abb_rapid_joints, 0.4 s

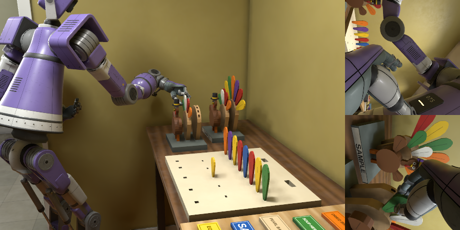R joints 57 1 -14 66 -60 -103 12, 523 -325 180, -53 -69 -49, 79 -61 1, 6, tips 15 35 124, 24 56 125, 7 55 125, -10 42 56. L joints -13 22 -18 106 134 -88 5, 104 34 236, -57 -44 70, -57 82 5, 96, tips 15 12 123, 21 -106 124, 4 -106 125, -13 -107 122. Torso joints 480. Base. Camera -870 -1258 583, 78 56 -27, 58 -82 -3
T_ROB_R: MoveAbsJ [56.6,1.0,-14.1,66.0,-59.6,-103.0,11.6], vmax, fine, tool0;
T_ROB_R: g_MoveTo 6.1;
T_ROB_R: Set_thumb [15.1,34.5,124.1];
T_ROB_R: Set_index [24.3,55.9,124.9];
T_ROB_R: Set_middle [6.5,55.3,125.4];
T_ROB_R: Set_ring [-10.3,41.9,56.2];
T_ROB_L: MoveAbsJ [-13.3,22.2,-18.4,106.2,133.8,-87.9,4.8], vmax, fine, tool0;
T_ROB_L: g_MoveTo 96.0;
T_ROB_L: Set_thumb [15.1,12.0,123.1];
T_ROB_L: Set_index [21.1,-105.7,124.2];
T_ROB_L: Set_middle [4.0,-106.3,125.3];
T_ROB_L: Set_ring [-12.5,-106.8,121.6];
Set_torso [480.3];
Set_base [0.0,0.0,0.0];

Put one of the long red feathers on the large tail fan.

T_ROB_R: g_MoveTo 19.4;
T_ROB_R: Set_thumb [15.1,29.5,124.1];
T_ROB_R: Set_index [24.3,63.0,125.0];
T_ROB_R: Set_middle [6.5,64.4,125.4];
T_ROB_R: Set_ring [-10.3,40.7,63.0];
Set_base [0.0,-0.3,0.0];
